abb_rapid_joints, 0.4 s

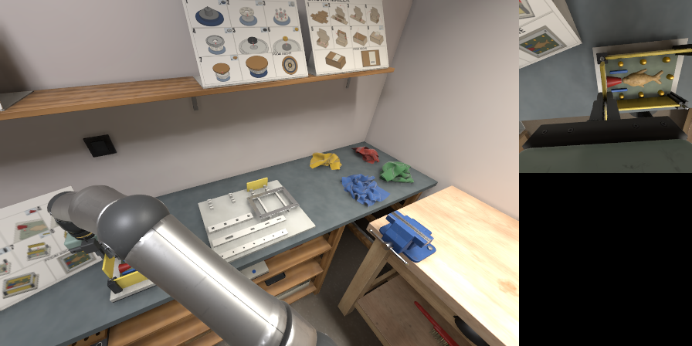R joints -41 50 -4 66 4 64 37, 552 410 995, -1 0 -100, -1 -100 0, 5. Torso joints 578. Base. Camera 12 114 1604, 73 -33 -60, -41 -91 0
MoveAbsJ [-40.7,50.3,-3.9,65.7,3.7,64.3,36.9], vmax, fine, tool0;
g_MoveTo 4.8;
Set_torso [577.7];
Set_base [0.0,0.0,0.0];

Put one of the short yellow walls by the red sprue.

MoveAbsJ [-40.7,51.0,-3.9,66.1,3.7,63.1,36.9], vmax, fine, tool0;
g_MoveTo 0.0;
Set_base [0.0,0.1,0.0];
